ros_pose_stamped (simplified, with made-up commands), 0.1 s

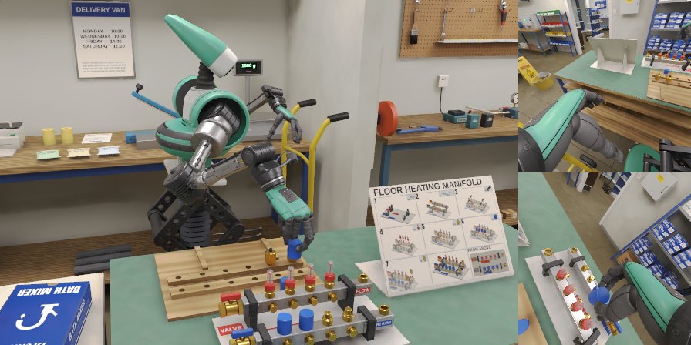R 72 -784 226, 0 1 -100, 50 -87 -1, 25, tips 15 24 124, 24 64 125, 6 64 125, -10 42 56, -22 41 51. L 336 22 263, -38 -38 -84, -66 75 -3, 96, tips 15 12 123, 21 -106 124, 4 -106 125, -13 -107 122, -28 -104 102. Base. Camera -313 -1709 724, 29 90 -31, 95 -30 1
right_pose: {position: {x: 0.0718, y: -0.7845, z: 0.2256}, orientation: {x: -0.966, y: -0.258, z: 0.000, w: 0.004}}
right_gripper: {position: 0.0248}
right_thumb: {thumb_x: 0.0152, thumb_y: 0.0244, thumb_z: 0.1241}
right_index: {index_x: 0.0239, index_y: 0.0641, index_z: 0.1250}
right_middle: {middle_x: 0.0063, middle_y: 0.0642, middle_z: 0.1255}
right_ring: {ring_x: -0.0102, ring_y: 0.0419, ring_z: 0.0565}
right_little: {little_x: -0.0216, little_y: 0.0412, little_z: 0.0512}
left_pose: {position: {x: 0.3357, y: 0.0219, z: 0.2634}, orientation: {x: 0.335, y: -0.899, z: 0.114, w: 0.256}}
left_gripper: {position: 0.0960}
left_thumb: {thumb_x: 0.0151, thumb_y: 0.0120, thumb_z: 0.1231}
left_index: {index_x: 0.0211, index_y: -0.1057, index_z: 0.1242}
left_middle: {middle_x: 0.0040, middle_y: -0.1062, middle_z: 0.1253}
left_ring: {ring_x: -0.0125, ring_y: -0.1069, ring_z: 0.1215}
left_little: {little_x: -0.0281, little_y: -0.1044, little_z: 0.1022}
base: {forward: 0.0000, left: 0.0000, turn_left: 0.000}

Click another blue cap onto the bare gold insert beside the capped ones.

right_pose: {position: {x: 0.1009, y: -0.8364, z: 0.2086}, orientation: {x: -0.967, y: -0.256, z: 0.003, w: -0.001}}
right_gripper: {position: 0.0097}
right_thumb: {thumb_x: 0.0160, thumb_y: 0.0375, thumb_z: 0.1213}
right_index: {index_x: 0.0229, index_y: 0.0578, index_z: 0.1233}
right_middle: {middle_x: 0.0061, middle_y: 0.0575, middle_z: 0.1231}
right_ring: {ring_x: -0.0100, ring_y: 0.0428, ring_z: 0.0556}
right_little: {little_x: -0.0209, little_y: 0.0404, little_z: 0.0519}
left_pose: {position: {x: 0.3358, y: 0.0218, z: 0.2633}, orientation: {x: 0.335, y: -0.899, z: 0.113, w: 0.256}}
